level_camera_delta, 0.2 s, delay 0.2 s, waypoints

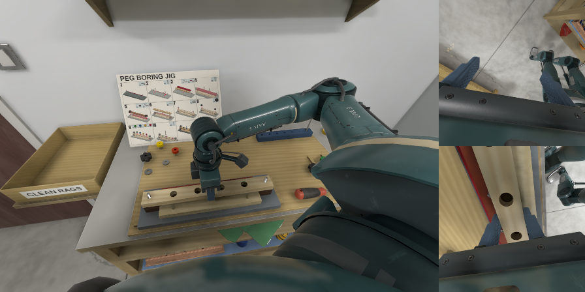R -28 431 286, 0 100 0, 16 0 -99, 39. L -558 217 -189, 0 100 0, 81 0 59, 110. Base. Head -36 42. Camera 506, 0 67 74, 100 0 0

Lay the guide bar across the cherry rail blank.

R500500500500501500509 L500500500 B499500500
